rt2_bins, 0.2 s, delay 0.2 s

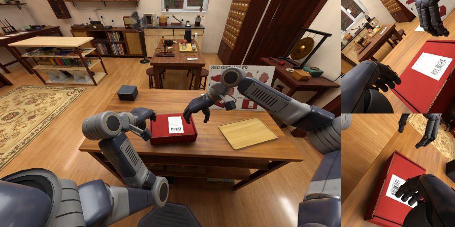R 480 -62 984, 1 -12 -99, -6 99 -12, 61, tips 15 9 124, 21 85 125, 4 85 125, -12 84 122, -27 87 109. L 416 151 989, 22 -6 -97, -94 25 -23, 60, tips 15 -9 124, 21 -84 126, 4 -84 125, -12 -84 122, -27 -87 109. Base. Camera 114 11 1392, 69 10 -71, 14 -99 0

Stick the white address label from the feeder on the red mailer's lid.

0 128 106 133 128 128 128 94 128 128 128 128 128 128 128 128 128 128 128 128 128 128 128 128 128 128 128 128 128 96 128 128 128 128 128 128 128 128 128 128 128 128 128 128 128 128 128 128
